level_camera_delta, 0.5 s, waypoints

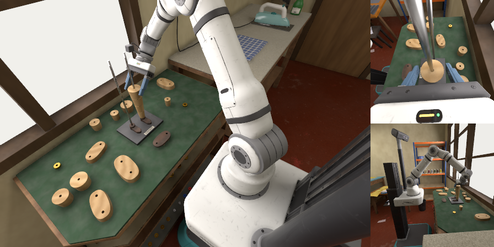R -227 471 611, -36 71 -61, -86 0 51, 69. Base. Camera 1443, -2 75 66, 100 2 0

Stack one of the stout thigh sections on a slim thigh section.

R500523573500500501508
